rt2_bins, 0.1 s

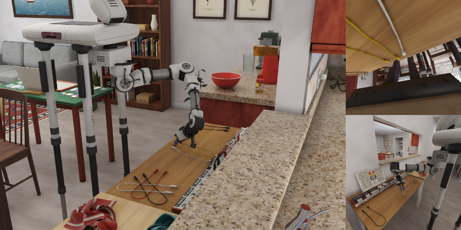R 533 83 775, -64 30 -71, -43 -90 0, 24. Base. Camera 1321 -1523 1564, -43 84 -33, 89 45 -1

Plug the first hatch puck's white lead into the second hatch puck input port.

0 123 130 123 128 128 129 200 128 128 128
